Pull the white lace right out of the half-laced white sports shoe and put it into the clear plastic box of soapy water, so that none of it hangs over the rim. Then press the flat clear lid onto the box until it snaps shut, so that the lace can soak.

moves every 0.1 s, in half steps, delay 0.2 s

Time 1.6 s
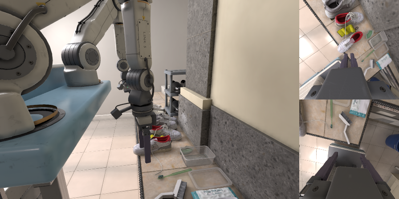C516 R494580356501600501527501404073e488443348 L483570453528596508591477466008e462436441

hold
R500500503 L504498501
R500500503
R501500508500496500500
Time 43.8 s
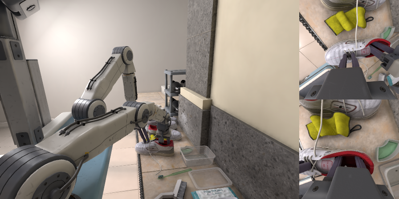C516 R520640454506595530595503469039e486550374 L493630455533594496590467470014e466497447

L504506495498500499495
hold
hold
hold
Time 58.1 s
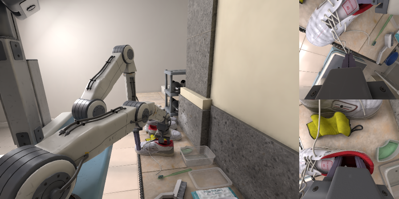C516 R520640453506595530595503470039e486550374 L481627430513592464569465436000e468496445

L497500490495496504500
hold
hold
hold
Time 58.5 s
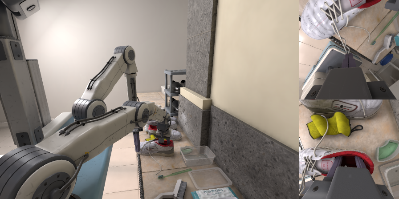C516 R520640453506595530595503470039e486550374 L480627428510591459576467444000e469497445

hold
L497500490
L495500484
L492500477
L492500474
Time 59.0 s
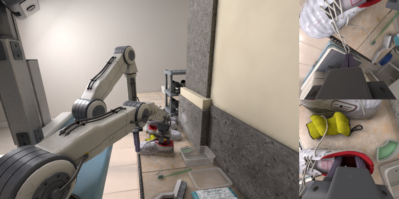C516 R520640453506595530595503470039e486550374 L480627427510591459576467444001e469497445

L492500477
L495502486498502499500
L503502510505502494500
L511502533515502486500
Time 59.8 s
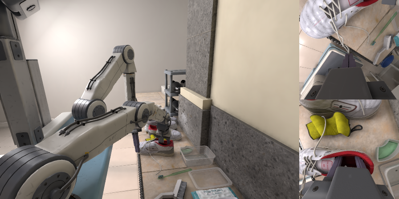C516 R520640453507595530595503469039e486550374 L481628428515592465574466442001e468496445

L509502539520500490500
L503500522511500496517
hold
hold
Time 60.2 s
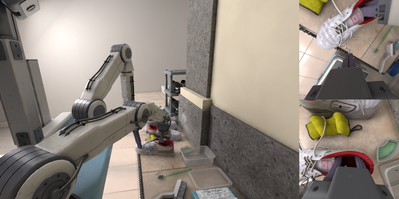C516 R520640453507595530595503469039e486550374 L483628438524595479571468437001e465494445

hold
L500496500
L496476502
L494456508501500498500
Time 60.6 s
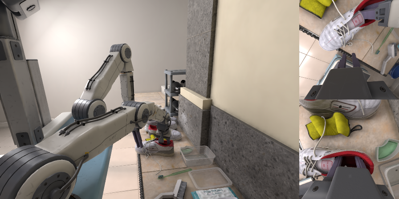C516 R520640453507595530595503468039e486550374 L483628439524595481570469436018e465494445

L503444530505500496500
L518448550510498493500
L529460561513498492500
L532474561513498492500
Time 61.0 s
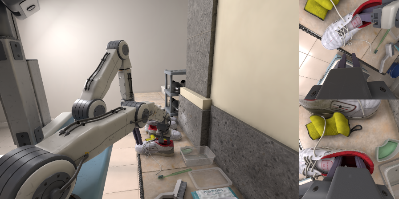C516 R520640453507595530595503468039e486550374 L483622440525595482570469436018e461489441

L523486542509498494500
hold
L506498509
hold
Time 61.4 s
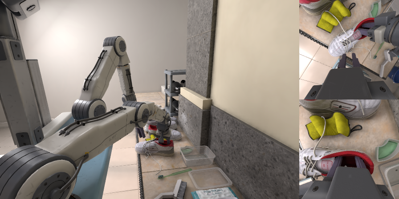C516 R520640453507595530595503468039e486550374 L487617449529595488570471434018e460486438

hold
hold
L505512504498488499497
L508524509497478500500
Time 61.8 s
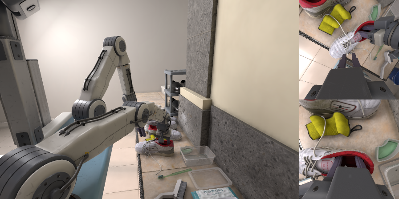C516 R520640453507595530595503468039e486550374 L488617451529595489570471434018e459486438

L513536512496466499497
L515542514496462499495
L515544514494460498500
L515542514494462498500
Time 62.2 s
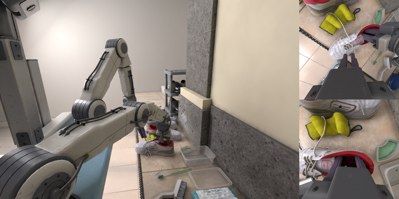C516 R520640453507595530595503468039e486550374 L489621452531595492577470444009e461489440

L513536512496472499500
L512530507497482500500
L510526503
L508524499
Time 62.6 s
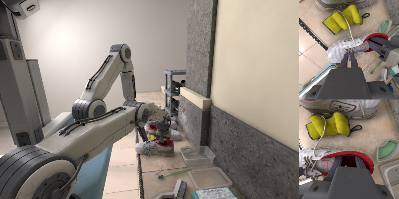C516 R520640453507595530595503468039e486550374 L491627454533594495586468461009e464494445

L506518499
hold
L503508500500500500491
hold
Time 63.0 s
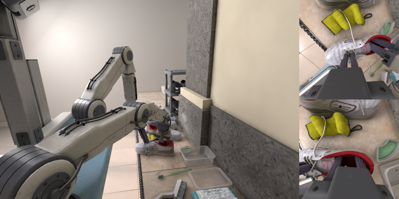C516 R520640453507595530595503468039e486550374 L492630454533594495587468463009e466497447

hold
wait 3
L495504494
L491498486
L485494474498504503500
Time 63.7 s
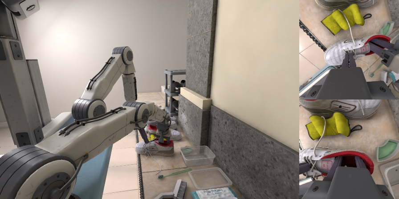C516 R520640453507595530595503468039e486550374 L493630454534594495587467463001e466497447

L483492463492508504500
L480492450486514509500
L474494438479518512500
L471496431476520515500
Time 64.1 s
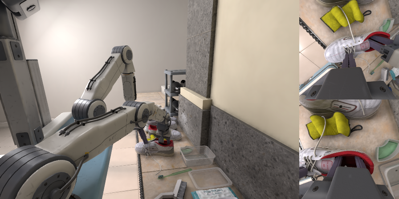C516 R520640453506595530595503470039e486550374 L491629451533594493586467462001e466496446

L466496428474522515500
L465496422474524515500
L464496424472524514500
L466496425472522514500
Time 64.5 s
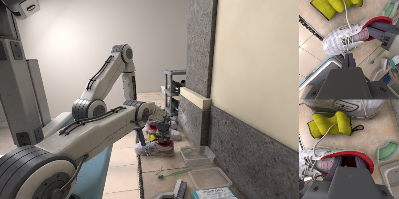C516 R520640453505595530596503472039e486549374 L488628443526595482585469457001e466495445

L468498432474520515500
L475498447480516513500
hold
hold
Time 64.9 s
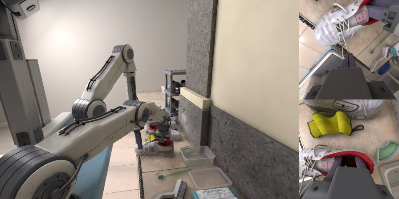C516 R520640453505595530596503472039e486549374 L483627433516593467581469451001e468495444

hold
hold
hold
hold
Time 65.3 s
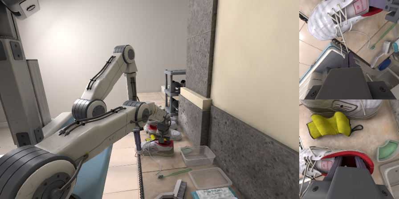C516 R520640453506595530595503470039e486550374 L482627430512592463581469450001e469496444

hold
hold
hold
hold
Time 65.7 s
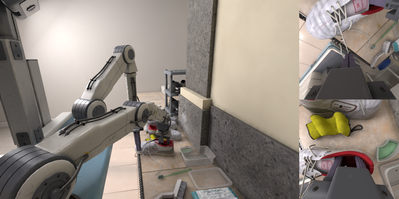C516 R520640453506595530595503469039e486550374 L482627429512592463581469450001e469496444

hold
hold
hold
hold
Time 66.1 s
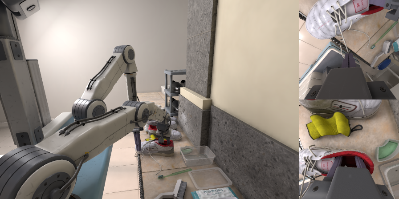C516 R520640453507595530595503469039e486550374 L482627429512592463581469450001e469496444

hold
hold
hold
hold
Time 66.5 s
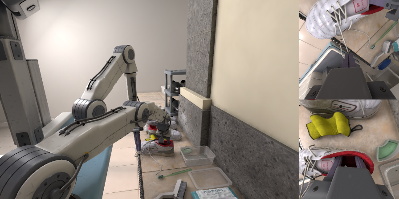C516 R520640453507595530595503469039e486550374 L482627429512592463581469450001e469496444

hold
hold
L500490483492506501500
L499480467486512502500
L498472452479516505500
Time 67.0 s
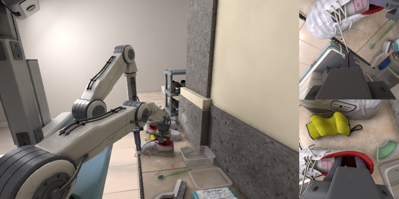C516 R520640453507595530595503469039e486550374 L482627429512592463581469449001e469496444

L496468445475520507500
L494468444474520508500
L494470448477518508500
L496480462482512507500
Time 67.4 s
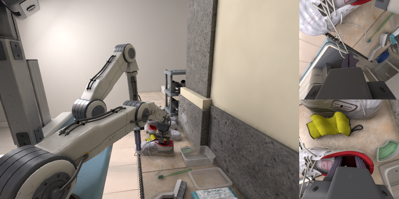C516 R520640453506595530595503470039e486549374 L482623423507588453577466446001e470495442

L496488475489508504500
hold
hold
hold
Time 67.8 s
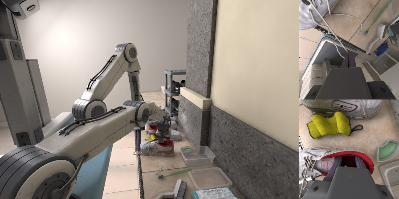C516 R520640453506595530595503470039e486550374 L481620418501584446574464444001e472494440

hold
L500498497
L502496494496502499500
L501494488494504498500
L501492486493506500500
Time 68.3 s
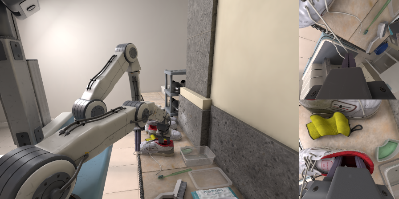C516 R520640453507595530595503469039e486550374 L481620418500584446574463444001e473494440

L500492483493508500500
L501492486493508500500
L501490486493508500500
L501490486493506500500
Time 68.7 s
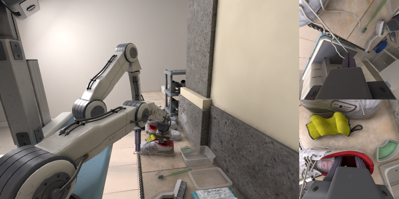C516 R520640453507595530595503469039e486550374 L482619416499582443572461443001e473494440

L502490484493506500500
L502492484493506500500
L501492486493508500500
L502492487494508498500
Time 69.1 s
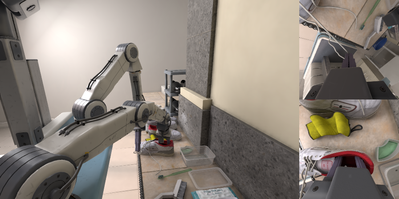C516 R520640453507595530595503469039e486550374 L482617414497580440570459441001e474494439

L502492487493508500500
L501492486493506500500
L501492488
L500494493497504500500
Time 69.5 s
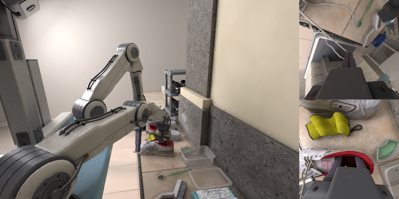C516 R520640453507595530595503469039e486550374 L482616411495578438567456440001e475494438

hold
hold
hold
hold
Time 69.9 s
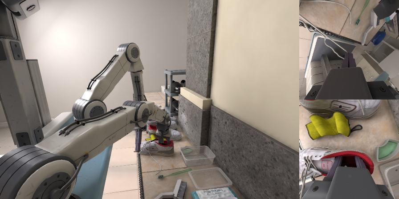C516 R520640453507595530595503469039e486550374 L482615410493577436566455439001e476494438

L499500494499508492500
L501498488497518483500
L500498483495526476500
L503496480495532474500
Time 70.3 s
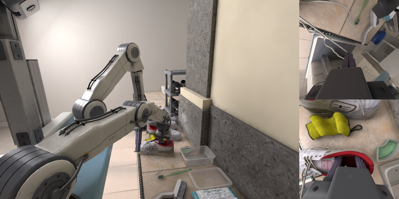C516 R520640453507595530595503469039e486550374 L482614409493577436563454438001e476494438

L501496478494534471500
L501494478494536471500
L501494478494536471500
L501494478494536471500
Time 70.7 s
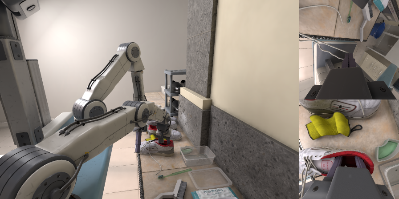C516 R520640453507595530595503469039e486550374 L482614406493576435544444430001e476494437

L501494478494534471500
L499494477494534471500
L499496477494534471500
L499496477493536470500
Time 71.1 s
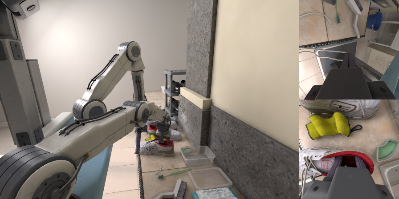C516 R520640453507595530595503469039e486550374 L482613403493575434520436425001e477493435

L501496478493536470500
L501494478493536470500
L501494478494534471500
L501494478493534472500
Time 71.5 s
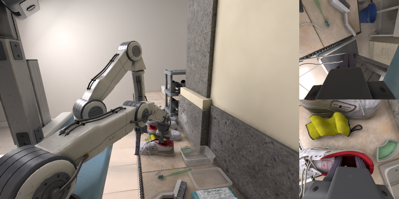C516 R520640453507595530595503469039e486550374 L482612399492574433494432427001e478493433

L500496480493532475500
L500496483494526478500
L500498490496518485500
L501498496
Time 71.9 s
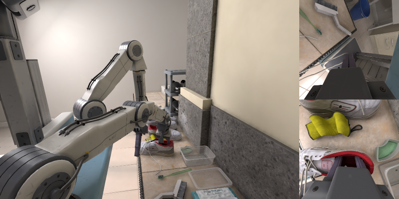C516 R520640453507595530595503469039e486550374 L482611396491573432470433432001e480492431

hold
hold
hold
hold
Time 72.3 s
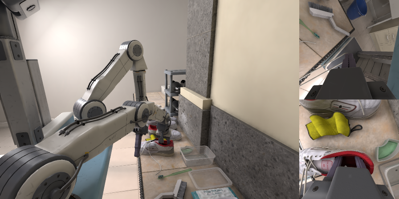C516 R520640453507595530595503469039e486550374 L482611395490572432463434435001e480492431

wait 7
L501500496499508492500
L500498493497518483500
L498498489495528474500
L500496487494534468500
L500496487495532469500
L498496489496526475500
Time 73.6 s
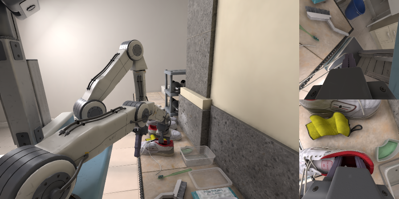C516 R520640453507595530595503469039e486550374 L482611394490572432453436439001e480492430

L497498490496518485500
L499500494498508493500
L503512502500494503500
L509528512503482512500
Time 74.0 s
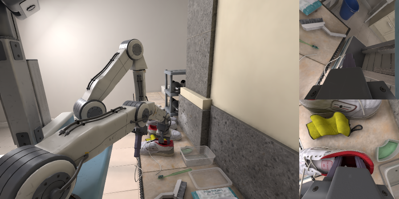C516 R520640453506595530595503470039e486550374 L482610393491573432435444449000e480491429

L514548525506470522500
L521564535509460529500
L523572542509454534500
L523576542511452538500
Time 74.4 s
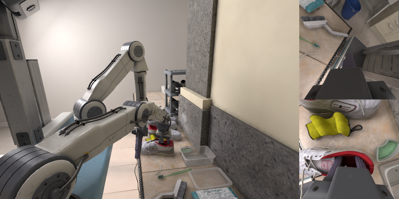C516 R520640453507595530595503469039e486550374 L483614394492573432441442444000e482494432

L523576542511454538500
L522572541511456536500
L519560534509462529500
L514546525508470523500
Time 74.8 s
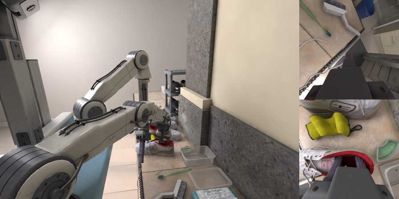C516 R520640453507595530595503468039e486550374 L487626401494575435470436429000e487504439

L508528516
L506514509502490507516
L502506504500496503500
hold
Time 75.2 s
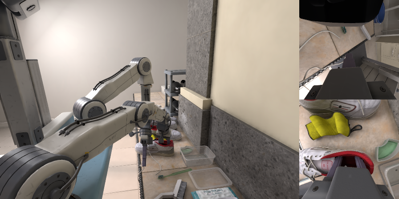C516 R520640453507595530595503468039e486550374 L489634405494577437491436423000e489512442

hold
L499496502502498501500
L496476515506490505500
L493452530511476508500
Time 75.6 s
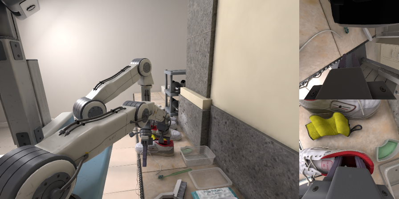C516 R520640453507595530595503468039e486550374 L490635406495577437495437423016e490512443

L490432550518462513497
L491424566522450514500
L498442583526442509500
L505466594528438503500
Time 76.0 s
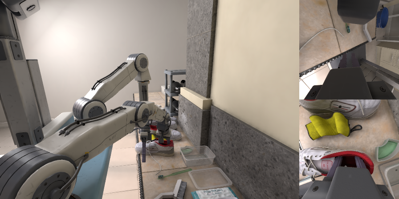C516 R520640453507595530595503468039e486550374 L489629410498580441505441420013e484505441

L512486601528436499500
L517496605530434497500
L517500607527434497500
L515502608527434497500
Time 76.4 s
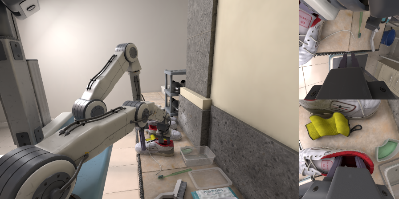C516 R520640453507595530595503468039e486550374 L489621424513588455535453419013e472493440

L514502610525434496500
L511500606525436496500
L509500589520446497500
L505500571516458499500
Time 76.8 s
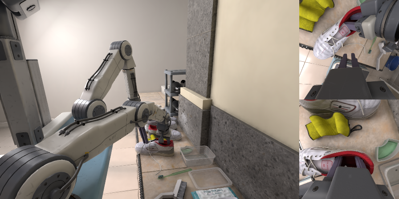C516 R520640453507595530595503468039e486550374 L492622441528593477562464431013e466491441

L502500544510474500500
L502498524506486499500
L501498508
hold
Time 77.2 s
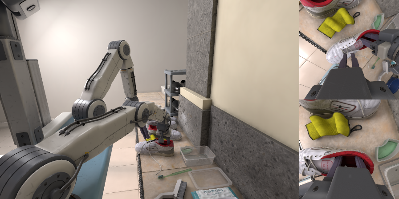C516 R520640453507595530595503468039e486550374 L493622454533594493578469446013e464491441

hold
hold
hold
hold
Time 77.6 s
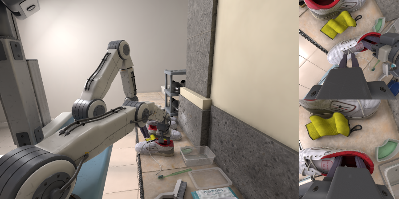C516 R520640453507595530595503468039e486550374 L493621455533594495579469448013e463490441

hold
hold
hold
hold
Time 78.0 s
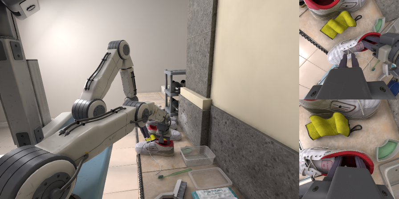C516 R520640453507595530595503468039e486550374 L493621455533594495579469448013e463490441

hold
hold
hold
hold
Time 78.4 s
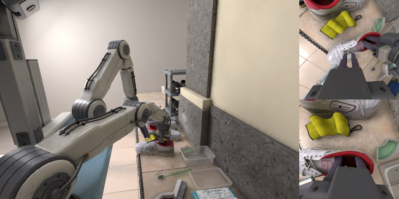C516 R520640453507595530595503468039e486550374 L493621455533594495579469448013e463490441

hold
hold
hold
hold
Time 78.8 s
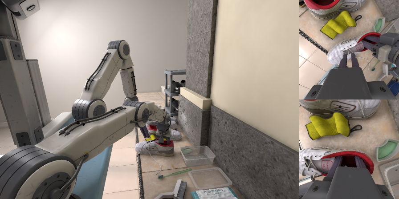C516 R520640453507595530595503468039e486550374 L493621455533594495579469448013e463490441

hold
hold
hold
hold
